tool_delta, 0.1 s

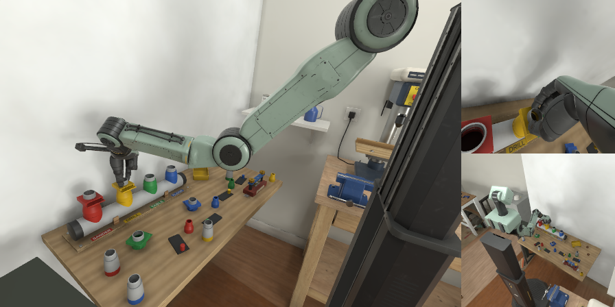R -362 442 716, -3 100 1, -19 -2 98, 26, tips 20 32 148, 31 77 150, 8 76 150, -14 51 67. Base. Camera 610, 4 38 92, 99 -10 0

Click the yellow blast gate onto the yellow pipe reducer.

R500500500500500500501t500499500i500501500m500501500r500500500 B500500500
